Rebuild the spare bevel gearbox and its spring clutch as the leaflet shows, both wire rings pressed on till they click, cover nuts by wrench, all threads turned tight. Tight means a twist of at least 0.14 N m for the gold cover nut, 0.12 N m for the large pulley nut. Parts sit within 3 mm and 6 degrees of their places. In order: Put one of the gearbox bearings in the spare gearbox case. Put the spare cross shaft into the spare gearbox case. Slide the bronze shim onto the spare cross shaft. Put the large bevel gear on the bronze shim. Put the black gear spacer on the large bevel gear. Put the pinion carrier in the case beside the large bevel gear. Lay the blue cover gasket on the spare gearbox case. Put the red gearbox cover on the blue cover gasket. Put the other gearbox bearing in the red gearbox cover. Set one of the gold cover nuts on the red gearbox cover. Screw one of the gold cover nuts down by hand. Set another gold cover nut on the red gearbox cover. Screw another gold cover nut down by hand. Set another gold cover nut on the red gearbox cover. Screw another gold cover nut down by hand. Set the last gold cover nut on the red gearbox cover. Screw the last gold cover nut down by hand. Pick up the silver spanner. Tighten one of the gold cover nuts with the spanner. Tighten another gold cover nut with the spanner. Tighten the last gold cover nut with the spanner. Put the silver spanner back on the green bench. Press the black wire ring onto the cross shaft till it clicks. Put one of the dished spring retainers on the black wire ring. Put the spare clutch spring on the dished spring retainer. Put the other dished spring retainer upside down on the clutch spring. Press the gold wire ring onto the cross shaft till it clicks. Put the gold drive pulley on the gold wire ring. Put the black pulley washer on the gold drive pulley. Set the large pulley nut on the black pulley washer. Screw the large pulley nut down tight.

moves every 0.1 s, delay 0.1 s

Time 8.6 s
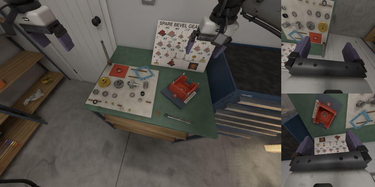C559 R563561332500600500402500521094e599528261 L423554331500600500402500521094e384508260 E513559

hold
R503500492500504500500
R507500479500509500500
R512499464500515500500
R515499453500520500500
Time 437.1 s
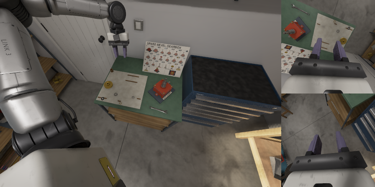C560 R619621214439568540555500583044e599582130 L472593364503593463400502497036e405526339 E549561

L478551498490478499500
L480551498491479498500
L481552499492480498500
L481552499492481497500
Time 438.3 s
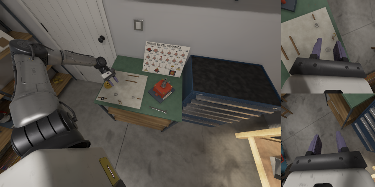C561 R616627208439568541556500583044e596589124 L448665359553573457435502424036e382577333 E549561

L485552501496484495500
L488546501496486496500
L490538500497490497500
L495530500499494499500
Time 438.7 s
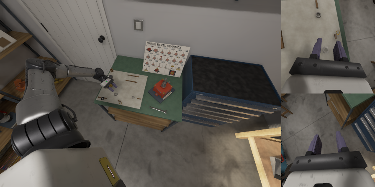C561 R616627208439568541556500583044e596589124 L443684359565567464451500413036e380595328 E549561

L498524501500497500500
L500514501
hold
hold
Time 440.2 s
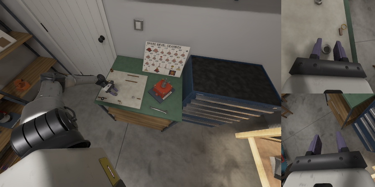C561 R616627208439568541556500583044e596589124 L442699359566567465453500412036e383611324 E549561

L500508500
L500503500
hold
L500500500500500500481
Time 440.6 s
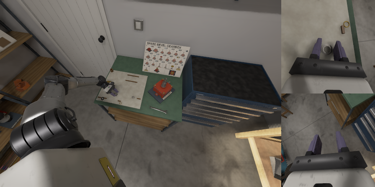C561 R616627208439568541556500583044e596589124 L442702359566567465453500412036e384613324 E549561

L500500500
hold
hold
hold
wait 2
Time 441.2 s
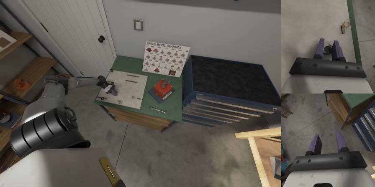C561 R616627208439568541556500583044e596589124 L442702359566567465453500412024e384613323 E549561

hold
L500500500500500500492
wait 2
Le499503497
Le498509492
Le497514488
Le497516486
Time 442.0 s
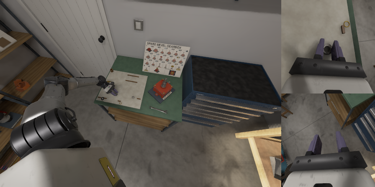C561 R616627208439568541556500583044e596589124 L442702359566567465453500412024e383617321 E549561

Le498517485
Le499518485
Le501519484
Le502519484
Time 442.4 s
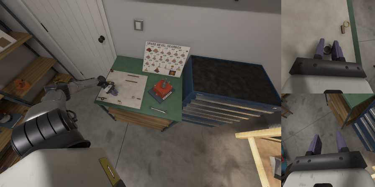C560 R619621214439568540555500583044e599582130 L444696363566567466454500411024e385618318 E549561

Le504520484
Le506521484
Le507521484
L500493500e503513488
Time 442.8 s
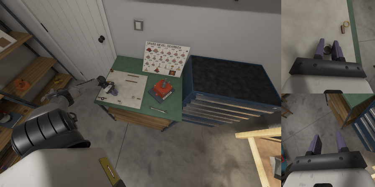C560 R619621214439568540555500583044e599582130 L444696363566567466454500411024e387626312 E549561

L501481500e493499493
L500467501
L500456501
L499450501
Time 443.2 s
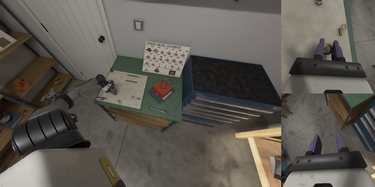C560 R619621214439568540555500583044e599582130 L444686363566567466454500411024e381622310 E549561

L500447500
L500446500
L501446500
L500447500
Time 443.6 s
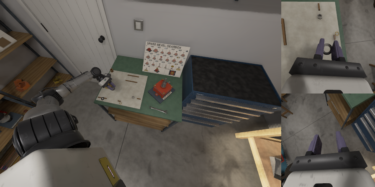C560 R619621214439568540555500583044e599582130 L444664363566567466454500411024e373612310 E549561

L500448500
L500455500
L501465500
L501478499
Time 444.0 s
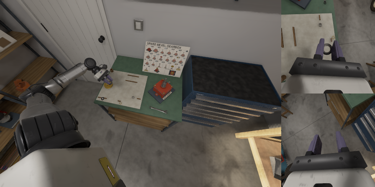C560 R619621214439568540555500583044e599582130 L444644363566567466454500411024e370605310 E549561

L500490500
hold
hold
hold
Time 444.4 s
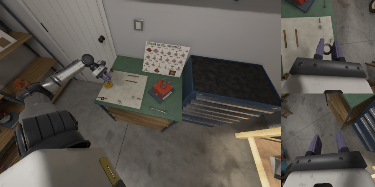C560 R619621214439568540555500583044e599582130 L444640363566567466454500411024e369605310 E549561

B502502504
B508506515
B517512532
B526518548
B534522560
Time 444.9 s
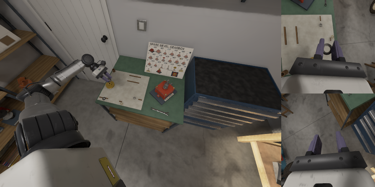C561 R615618213438568539553500585044e600580134 L436637358567567468456500410024e361602303 E549561

B539524569
B542524572
B543521571
B541517566
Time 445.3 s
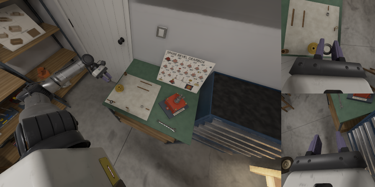C561 R617623219436568537550500586044e606584139 L434641358568567470459500409024e361606300 E549561

B534512555
B526508542
B516504526
hold
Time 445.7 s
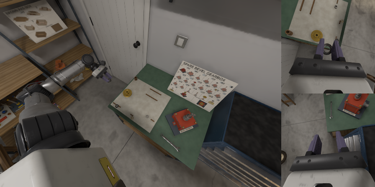C561 R621623214438568540554500584044e602584131 L444642363566567466455500411024e370607308 E549561

hold
hold
L500500500
hold
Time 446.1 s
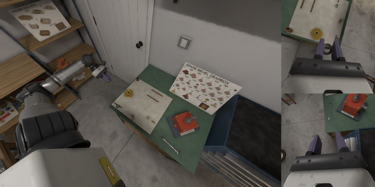C562 R620621207439568541556500583044e600582123 L446640357566567465454500411024e371605304 E549561

hold
hold
E488503
E462510
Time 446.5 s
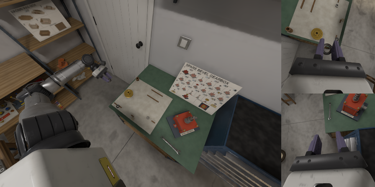C562 R621621207439568541556500583044e600582123 L446640357566567466454500411024e371605304 E548561

E431519
E410525
E409525
E431519
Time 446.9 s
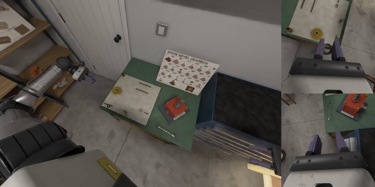C564 R619624238431568526536500593044e618585151 L415643345572567481474500403024e354608277 E530566

hold
hold
hold
hold
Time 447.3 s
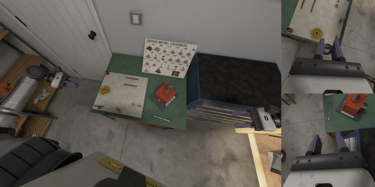C568 R615620263427568510514500599044e633581178 L392638323574567497496500400024e348603243 E522568

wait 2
R500498500 L502499500501501500500
R498487501501500501500 L513496499505506501500
R494476505502499503506 L527493499510512502500
R483473515507497511500 L542489498514518503500
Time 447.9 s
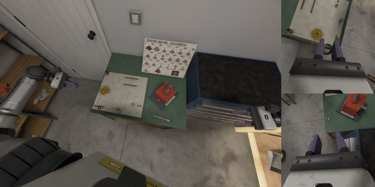C568 R614616264426567510514500599044e633580179 L395637322573568497491505401024e348603244 E522568

R469476526513495519500 L551487498518523503500
R461482531515494524500 L553485498520525503500
R459484533516494526500 L554485498520525502500
R460485533516494526500 L555486498520524501500
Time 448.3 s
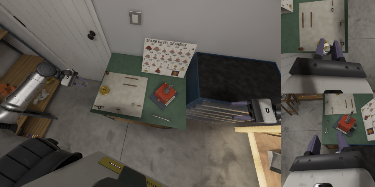C568 R601607275411543514508485599050e632587189 L416632321568573492459528413024e349601253 E522568

R462486532515495526500e489528532 L555487498519524499500e504484535
R465488529514495524500e487528532 L552487498518523497500e507486535
R468490526512495523500e484528531 L547488498517521496500e509489533
R468491525512495523500 L547489498516520494500
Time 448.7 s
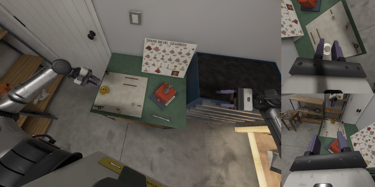C568 R586601288401506512509467594050e626599202 L438627320566574489435549442024e352595268 E522568

R467491527512495524500 L550489498516522493500
R467492527511495523500 L555489497517524491500
R470494523509496520500 L557488497517524489500
R474498518507497514500 L558489497516524488500
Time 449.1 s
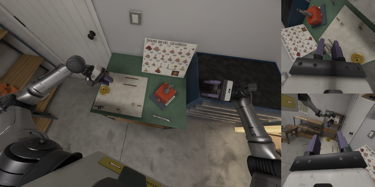C568 R572598299404472502515456588050e615612217 L459622319570570484428566478024e365609280 E522568

R478503513504499507500 L558489496515525486500
R484504508501500503500 L558490496514525485500
R492504503 L557490495512525484500
L557491495510524483500
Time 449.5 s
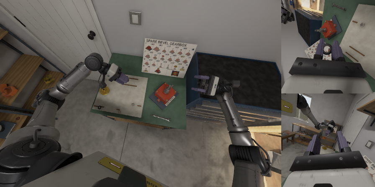C568 R564599303408462499518453586050e610616222 L483618317575560471443580518024e388622291 E522568

L556491496509524482500
L556492495507524481500
L556493494506525481500
L556493494504525480500
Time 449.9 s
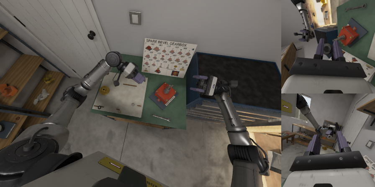C568 R564599304408462499518453587050e610616222 L507614314575544450477588542024e414628298 E522568

L555493495502524480500
L554494495500524480500
L553495495499524480500
L550495495499523481500
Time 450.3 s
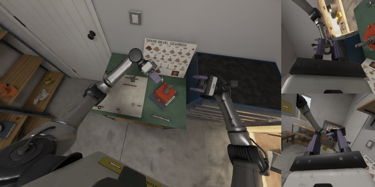C568 R564599304407462499518453587050e610616222 L530612312562525425519588544024e443627301 E522568

L544494495499519485500
L535494494500513490500
L527494493500506494500
L518495494500502498500
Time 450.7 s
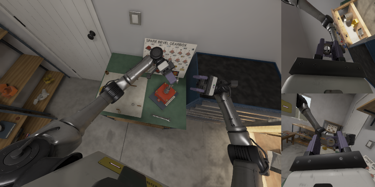C568 R564599304407462499518453587050e610616222 L547609309545512412546582535024e464619301 E522568

L508497497
L502499500
hold
hold
